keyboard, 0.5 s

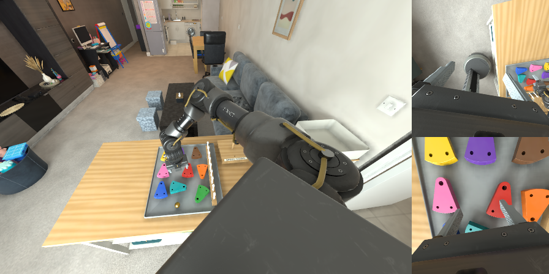R -159 697 437, -6 98 20, 95 0 30, 85. L -495 331 -10, 0 100 0, 32 0 95, 110. Base. Head -45 45. Camera 760, 0 71 71, 100 0 0

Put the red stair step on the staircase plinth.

R> d10 f25 s5
